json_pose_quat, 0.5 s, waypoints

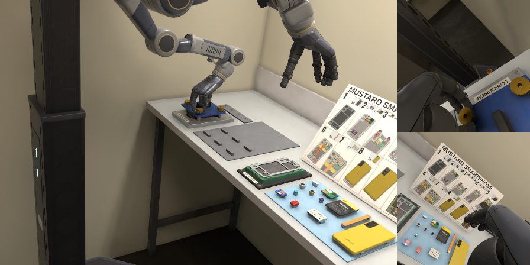R 354 -417 381, 0 0 -100, 100 0 0, 96, tips 15 -12 123, 21 106 124, 4 106 125, -13 107 122, -28 104 102. L 463 170 62, 0 1 -100, 100 5 0, 17, tips 14 -31 124, 23 -63 125, 6 -63 125, -10 -43 56, -22 -42 51. Base. Camera -397 -1120 679, 51 75 -42, 85 -51 10
{"right": {"position": [0.354, -0.417, 0.381], "rotation": [0.001, -0.707, -0.707, 0.001], "gripper": 0.096, "thumb": [0.015, -0.012, 0.123], "index": [0.021, 0.106, 0.124], "middle": [0.004, 0.106, 0.125], "ring": [-0.013, 0.107, 0.122], "little": [-0.028, 0.104, 0.102]}, "left": {"position": [0.463, 0.170, 0.062], "rotation": [0.004, -0.691, -0.723, -0.001], "gripper": 0.017, "thumb": [0.014, -0.031, 0.124], "index": [0.023, -0.063, 0.125], "middle": [0.006, -0.063, 0.125], "ring": [-0.010, -0.043, 0.056], "little": [-0.022, -0.042, 0.051]}, "base": [0.000, 0.000, 0.000]}

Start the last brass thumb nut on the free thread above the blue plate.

{"right": {"position": [0.355, -0.417, 0.381]}, "left": {"position": [0.463, 0.171, 0.061], "rotation": [0.002, -0.561, -0.828, -0.002], "gripper": 0.019, "thumb": [0.014, -0.029, 0.124], "index": [0.023, -0.065, 0.125], "middle": [0.006, -0.065, 0.125]}}
